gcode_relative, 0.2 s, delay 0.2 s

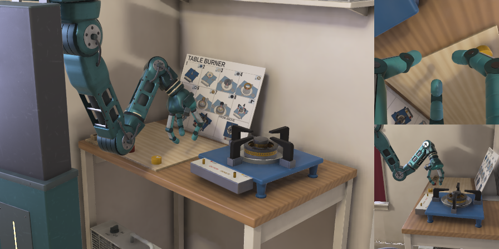R 462 -84 104, 15 -2 -99, -25 97 -5, 49, tips 0 -33 152, 29 17 152, -28 16 152. Base. Camera -923 -949 646, 81 50 -29, 52 -85 0

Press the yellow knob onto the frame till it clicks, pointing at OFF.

G91 G1 X-14.3 Y23.7 Z-12.2 A0.2 B2.3 C5.0 S49.2
